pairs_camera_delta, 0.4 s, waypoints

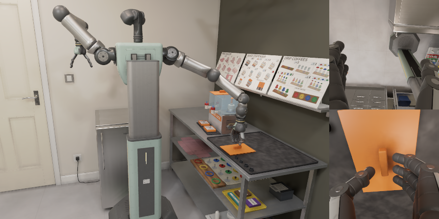R 521 229 1629, -1 96 28, -27 -27 92, 30, tips 0 -25 145, 23 23 147, 0 23 147, -23 23 147. L -658 -348 1811, -1 96 27, 96 -6 26, 126, tips 0 76 145, 23 -74 147, 0 -74 147, -23 -74 147. Base. Camera 728, 1 -96 -27

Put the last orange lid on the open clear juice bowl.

R: position x=+2 y=+32 z=+10 rotation rx=-0.1 ry=-0.8 rz=-0.2 grip=-1 thumb thumb_x=+0 thumb_y=+0 thumb_z=+0 index index_x=+0 index_y=+0 index_z=+0 middle middle_x=+0 middle_y=+0 middle_z=+0 ring ring_x=+0 ring_y=+0 ring_z=+0 | L: position x=+0 y=+0 z=+0 | base forward=+0 left=+0 turn_left=+0.0
